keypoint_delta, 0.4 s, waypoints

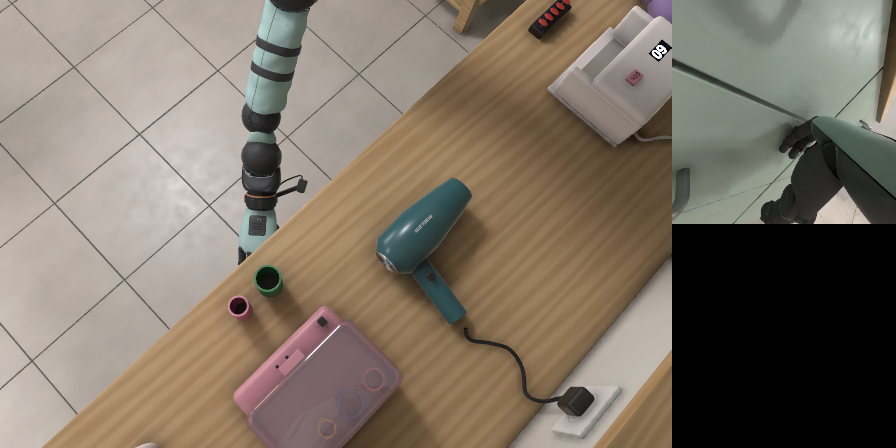R -90 1183 243, -1 93 -36, -2 -36 -93, 67, tips 15 6 124, 24 86 126, 5 88 125, -14 88 122, -36 86 110. Camera 1297, 4 96 27, 100 -4 0

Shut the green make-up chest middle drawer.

R503500497501501505502497496t500499500i501507499m500500500r500500500l499502499
